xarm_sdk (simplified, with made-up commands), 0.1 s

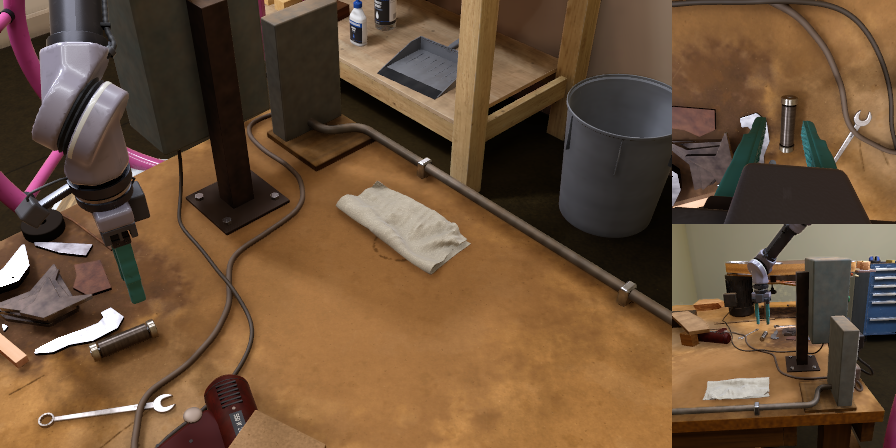R 269 -822 836, 1 1 -100, 55 -83 0, 36. Camera 635 -1479 1514, -12 75 -65, 99 12 -4
arm.set_servo_cartesian([268.7, -821.8, 836.4, -180.0, -0.4, 33.7])
arm.set_gripper_position(380)

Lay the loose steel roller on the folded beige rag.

arm.set_servo_cartesian([253.5, -840.9, 823.8, -180.0, 0.0, 36.2])
